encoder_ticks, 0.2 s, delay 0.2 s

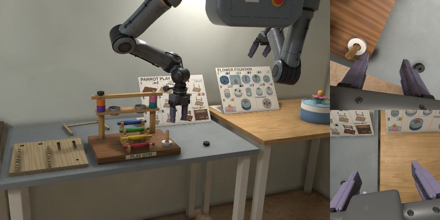R joints -6 -8 6 139 22 -107 -48, 408 -257 435, 47 17 -87, 34 -94 0, 94. L joints 31 44 -80 106 -63 -47 -19, 264 191 144, 0 1 -100, 42 -91 -1, 58. Torso joints 739. Base. Camera -1194 557 615, 94 -19 -28, -19 -98 3
1980,1956,2115,3633,2299,832,1499,94,2397,2548,1142,3249,1326,1513,1827,58,739,0,0,2048

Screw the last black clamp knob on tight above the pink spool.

1980,1955,2116,3633,2300,832,1497,94,2345,2385,1154,3095,1383,1450,1962,58,739,0,0,2048
